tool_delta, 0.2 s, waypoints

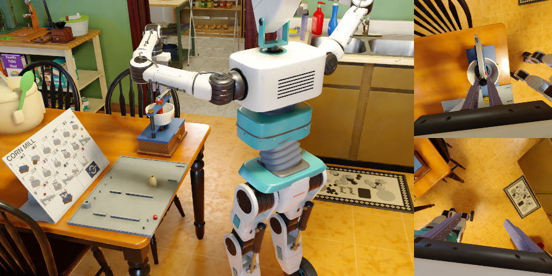R 383 517 1841, 0 100 0, 86 0 51, 128. L -242 678 1683, -1 100 0, 96 1 -28, 21. Base. Camera 1732, -1 49 87, 100 3 0

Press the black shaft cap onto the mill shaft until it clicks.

R500500500 L500500518500500500479 B500500500
